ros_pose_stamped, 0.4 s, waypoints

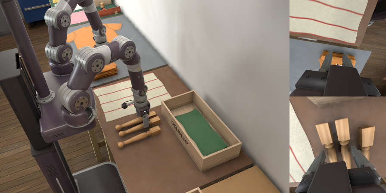R 376 -69 836, 0 0 -100, 3 -100 0, 85. L 306 351 981, 0 0 -100, -100 0 0, 35. Base. Camera 55 -1057 1923, 25 71 -66, 92 -38 -6
right_pose: {position: {x: 0.3756, y: -0.0688, z: 0.8363}, orientation: {x: -1.000, y: -0.014, z: -0.002, w: 0.001}}
right_gripper: {position: 0.0851}
left_pose: {position: {x: 0.3057, y: 0.3506, z: 0.9812}, orientation: {x: 0.706, y: -0.708, z: -0.001, w: 0.001}}
left_gripper: {position: 0.0346}
base: {forward: 0.0000, left: 0.0000, turn_left: 0.000}

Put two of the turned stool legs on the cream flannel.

right_pose: {position: {x: 0.3755, y: -0.0691, z: 0.8222}, orientation: {x: -1.000, y: -0.015, z: -0.004, w: 0.000}}
right_gripper: {position: 0.0651}
left_pose: {position: {x: 0.3057, y: 0.3507, z: 0.9811}, orientation: {x: 0.706, y: -0.708, z: -0.001, w: 0.001}}
base: {forward: 0.0000, left: -0.0001, turn_left: 0.000}
